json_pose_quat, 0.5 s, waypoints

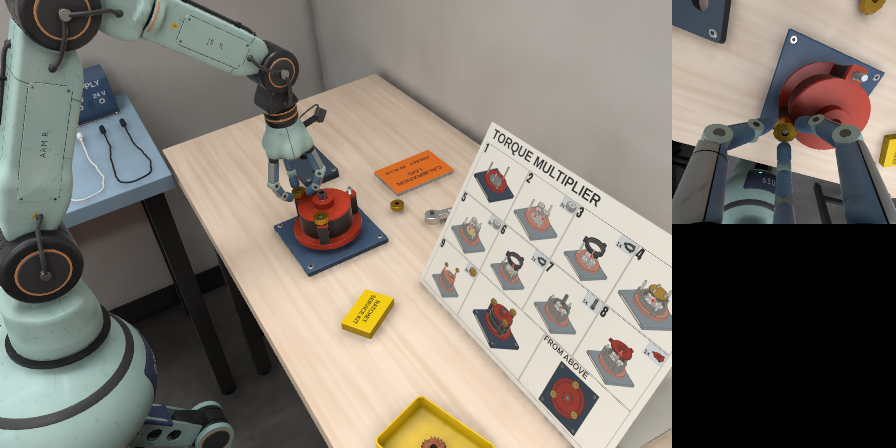R 417 57 99, 1 0 -100, -16 -99 0, 30, tips 0 -23 146, 20 12 146, -20 11 146. Base. Camera 122 -908 791, 27 74 -62, 89 -44 -14
{"arm": {"position": [0.417, 0.057, 0.099], "rotation": [0.000, 0.997, -0.079, 0.003], "gripper": 0.030, "thumb": [0.000, -0.023, 0.146], "index": [0.020, 0.012, 0.146], "middle": [-0.020, 0.011, 0.146]}, "base": [0.000, 0.000, 0.000]}

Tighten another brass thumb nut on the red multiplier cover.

{"arm": {"rotation": [0.004, 0.869, 0.495, 0.003], "gripper": 0.033, "middle": [-0.022, 0.013, 0.146]}}
